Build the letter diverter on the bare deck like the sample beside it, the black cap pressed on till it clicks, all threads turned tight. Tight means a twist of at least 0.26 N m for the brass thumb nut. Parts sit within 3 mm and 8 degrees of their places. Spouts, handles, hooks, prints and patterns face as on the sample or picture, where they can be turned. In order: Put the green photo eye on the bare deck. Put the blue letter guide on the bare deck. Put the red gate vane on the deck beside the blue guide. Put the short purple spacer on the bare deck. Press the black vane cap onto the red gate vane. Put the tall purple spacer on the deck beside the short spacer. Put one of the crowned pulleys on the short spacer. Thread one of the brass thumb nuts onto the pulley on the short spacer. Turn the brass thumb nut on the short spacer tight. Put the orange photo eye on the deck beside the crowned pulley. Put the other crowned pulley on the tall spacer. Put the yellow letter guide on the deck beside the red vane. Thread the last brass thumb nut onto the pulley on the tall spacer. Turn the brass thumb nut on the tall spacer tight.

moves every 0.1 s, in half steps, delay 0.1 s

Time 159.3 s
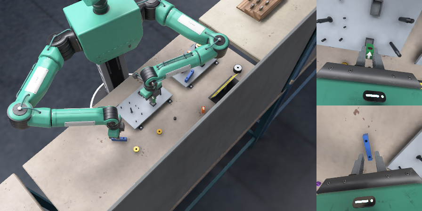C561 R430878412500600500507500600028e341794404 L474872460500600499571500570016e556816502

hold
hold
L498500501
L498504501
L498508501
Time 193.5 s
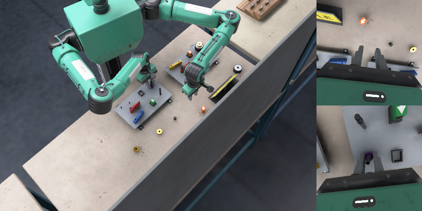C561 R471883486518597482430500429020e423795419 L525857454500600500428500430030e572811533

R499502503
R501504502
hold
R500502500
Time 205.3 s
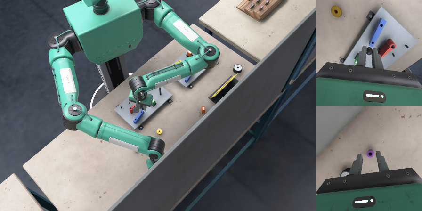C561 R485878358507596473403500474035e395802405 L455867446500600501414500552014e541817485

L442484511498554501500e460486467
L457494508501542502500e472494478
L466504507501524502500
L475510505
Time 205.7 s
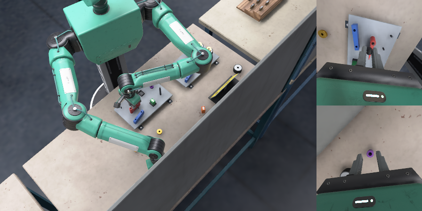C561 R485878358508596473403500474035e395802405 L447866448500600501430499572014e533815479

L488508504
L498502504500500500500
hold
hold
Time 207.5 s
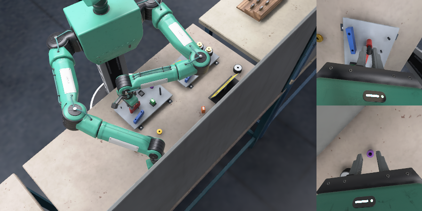C561 R485878358508596473403500474035e395802405 L445870448500600500430500572014e532817479

L499508503
L501508502
L501512502
L499516503
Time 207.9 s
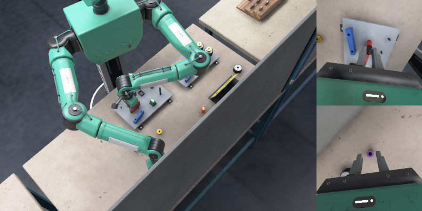C561 R485878358508596473403500474035e395802405 L445871448500600500430500572014e532818479

L499510503
L499512503
L499516503
L499520503
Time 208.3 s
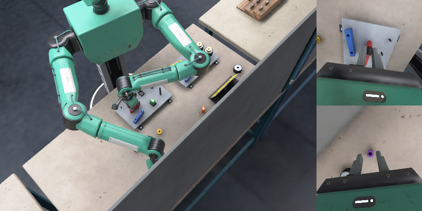C561 R485878359508596473403500474035e395802405 L445872448500600500430500572014e532818479

L499522503
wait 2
L501526504
L501530504
L501534504
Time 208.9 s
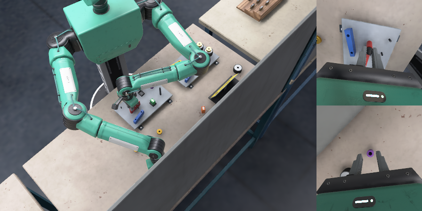C561 R485878359508596473403500474035e395802405 L445872448500600500430500572014e532818479

L501538504
hold
hold
hold
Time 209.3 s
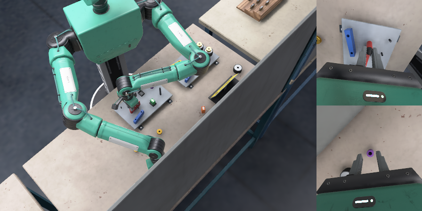C561 R485878359508596473403500474035e396802405 L445872448500600500431500572014e532818479

L501530504
L501522504
L501516504
L501508504
L501502504
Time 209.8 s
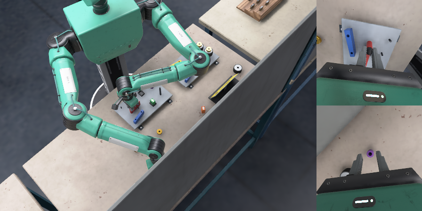C561 R485878358508596473403500474035e395802405 L445872448500600500430500572014e532818479

L501496504
hold
L501494504
hold
hold
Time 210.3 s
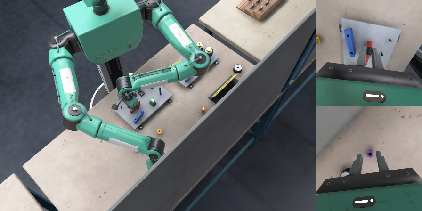C561 R485878358508596473403500474035e395802405 L445872448500600500430500572014e532818479

hold
L499498503500500500500
hold
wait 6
R498514501 L499498503500500500510
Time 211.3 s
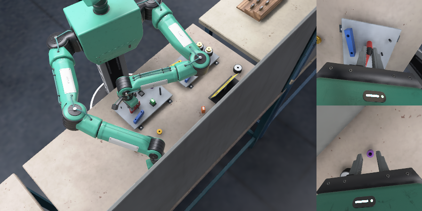C561 R485878358508596473403500474035e395802405 L445872448500600500430500572014e532818479

R497530502
R497538502
R498536501498500501500
R498532501
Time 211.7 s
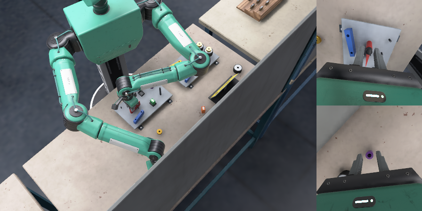C561 R484886358507596473403500474035e396806405 L445872448500600500430500572024e532818479

R499524503
R498512501500500500500
hold
hold
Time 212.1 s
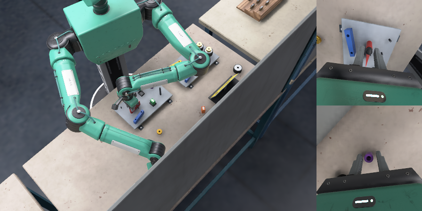C561 R484889358507596473403500474035e397808405 L445872448500600500430500572024e532818479

R498498504500500500482
hold
R499498503
hold
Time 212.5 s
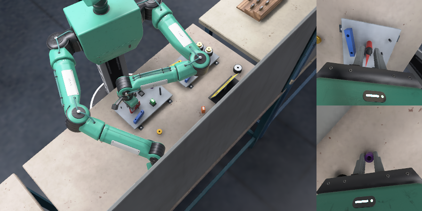C561 R484890358507596473403500474021e397808405 L445872448500600500430500572024e532818479

hold
R499498503500500500496
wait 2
L502474503
R499494503 L510448508500500500539
R500472507 L530444516500492500500
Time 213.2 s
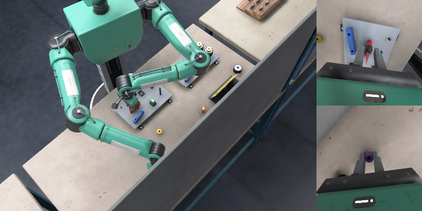C561 R484889358507596473403500474021e397808405 L447865449500600500430500571039e533816479

R499450516 L550452523500482500500
R499442544500494500500 L570468534500474500500
R501448575500490500500 L586482540500468500500
R500460595500488500500 L593490543500466500500
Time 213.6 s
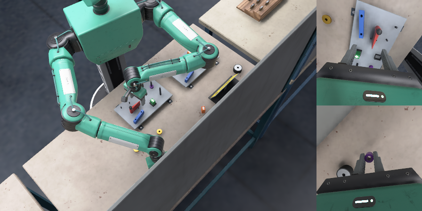C561 R484879367508596473405500470021e392800404 L461860455500600500418500557063e546812490

R499472603501486502500 L593492543502468499500
R498478609501486502500 L594492544502466499500e569488589
R499480608500486500500 L593492543500466500500
R499480610502486499500e499474503 L593492543500466500500
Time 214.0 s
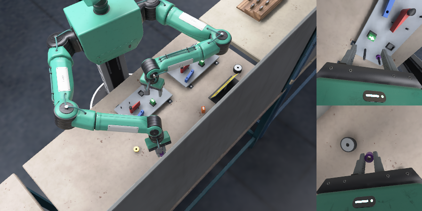C561 R484873393512596474409500459021e388795403 L484858465499600500405499532063e562811510

R499478608503486501500e508476504 L593494543502468499500
R498480609501486502500 L593496543502468499500
R499480608500486500500 L592496541501468497500
R499480608502486499500 L593498543501466497500
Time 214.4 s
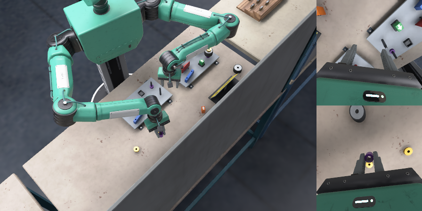C561 R484869414514596476413500451021e390789405 L503857473500600500401500510063e572810534

R498478606503486501500 L592498541500466500500
R498478606501486502500 L592498541500468500500
R498480606500488500500 L592498541502468499500
R496480607500488500500 L590498542502466499500
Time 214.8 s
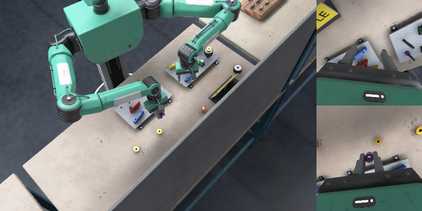C561 R484864437516596478418500442021e396786407 L524857483499600500401499484063e576809559

R495480605500486500500e541480518 L589500541499466498500
R495480605502486499500e548480523 L592504541499466498500
R497480602503486501500 L589508541502468499500
R497484594501486502500 L589514541502468499500
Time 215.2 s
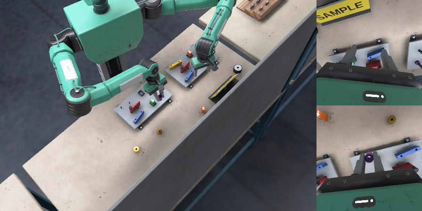C561 R484860460519596480425501434021e407781412 L545859492499600500409499460063e574807579

R498490582500488500500 L591522539499468498500
R498502557502492499500 L588526539499468498500
R496512537 L585530538500468500500
R496510515 L587530537500468500500
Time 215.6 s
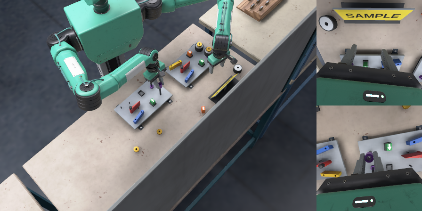C561 R484861474520596481429501429021e415781416 L567866502499600500423499436063e570807593

L588530539501468497500
R497500499 L586530540501468497500
L585530538499468498500
L570528531499470498500
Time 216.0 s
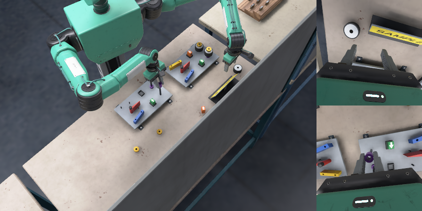C561 R484861474520596482429501429021e415782416 L587873510499600500441499419063e568806600

L554524526502474499500
L540524519502484499500
L525524512
L512514506499500498500
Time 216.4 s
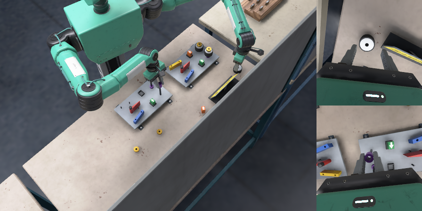C561 R484861474520596482429501429021e415782416 L595879514500600500449500414063e567806601

hold
hold
hold
hold
hold
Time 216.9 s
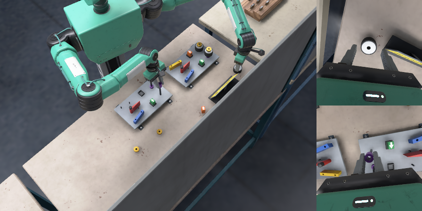C561 R484861474520596482429501429021e415782416 L595879514500600500449500414063e567806601

L494498499
hold
hold
R497498499 L497496499
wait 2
R496502501
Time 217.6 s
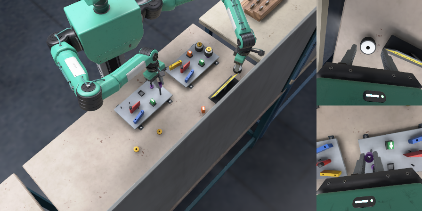C561 R484861474520596482429501429021e415782416 L595879513500600500449500414063e567806601

R494506499
R496508498
R497510499
R496510501
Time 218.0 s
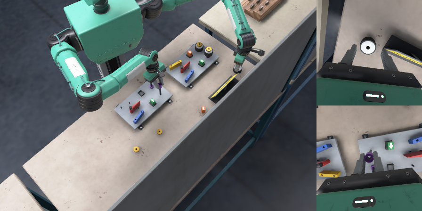C561 R484863473520596482429501429021e415783416 L595879513500600500449500414063e567806601

R496508501
R496508501
R498510501
R498510501
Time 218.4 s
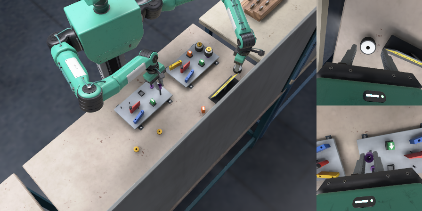C561 R484865473520596482429501429021e415784416 L595879513500600500449500414063e567806601

R498510501
R496510501
R496508501
R497508499
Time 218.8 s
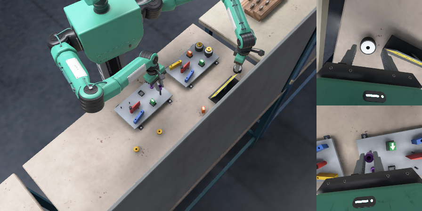C561 R484868473520596482429501429021e416786416 L595879513500600500449500414063e567806601

R498512501
R496512501
R496508501
R496508501
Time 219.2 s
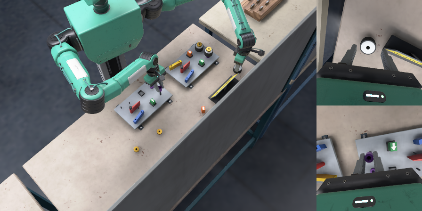C561 R484870473520596482429501429021e416788416 L595879513500600500449500414063e567806601

R497510499
R497510499
R496508501
R496508501
